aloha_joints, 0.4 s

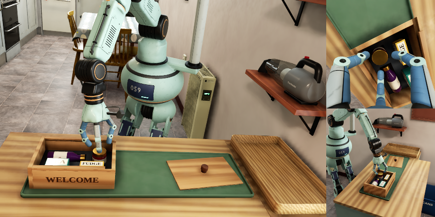R joints -4 49 85 16 37 17, 566 86 817, 5 18 -98, 90 -44 -4, 58, tips 0 -37 147, 32 19 147, -32 19 147. Torso joints 285. Base. Camera 1280 524 1365, -86 -28 -43, -36 92 13
[-0.070, 0.850, 1.485, 0.284, 0.639, 0.299, 0.41, 0.000, -0.037, 0.147, 0.032, 0.019, 0.147, -0.032, 0.019, 0.147, 0.285, 0.000, 0.000, 0.000]

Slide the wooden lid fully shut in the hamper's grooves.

[-0.072, 0.838, 1.480, 0.271, 0.659, 0.316, 0.41, 0.000, -0.037, 0.147, 0.032, 0.019, 0.147, -0.032, 0.019, 0.147, 0.285, 0.000, 0.000, 0.000]
